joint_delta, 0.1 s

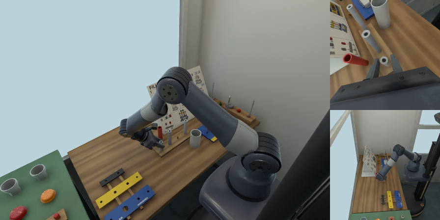R joints -29 61 74 -28 80 150, 472 111 61, -21 -63 -74, -95 31 0, 33. Torso joints 527. Base. Camera -45 483 778, 62 -49 -62, -64 -77 -3

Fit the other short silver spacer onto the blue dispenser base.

R500501500499499500467 B500500500
